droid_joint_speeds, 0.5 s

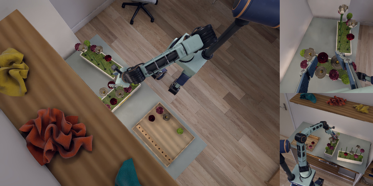R joints -30 21 -50 90 -11 54 55, 564 -210 341, 23 -50 -84, -91 -42 0, 67. Torso joints 303. Base. Camera 647 80 1260, -13 -12 -98, -66 75 0

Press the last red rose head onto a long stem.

[-0.40, -0.08, 0.10, 0.26, -0.16, -0.13, 0.24, 0.54, 0.000, 0.000, 0.000, 0.000]
